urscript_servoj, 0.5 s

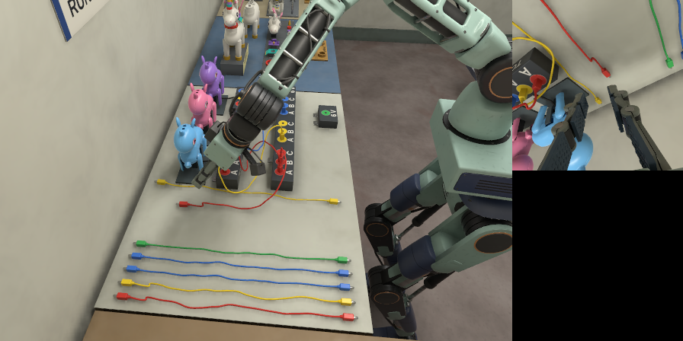R joints 5 56 50 91 -87 55 -84, 655 211 125, 50 -14 -86, 25 97 -1, 34. Torso joints 382. Base. Camera 419 800 749, 13 -70 -70, -98 -19 1
servoj([0.0943, 0.9804, 0.8669, 1.5903, -1.5141, 0.9553, -1.4577])
rq_move(192)
set_torso([0.382])
set_base([0.000, 0.000, 0.0000])

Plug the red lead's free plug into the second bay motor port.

servoj([0.1545, 1.1133, 0.7411, 1.6741, -2.2190, 0.6627, -1.2346])
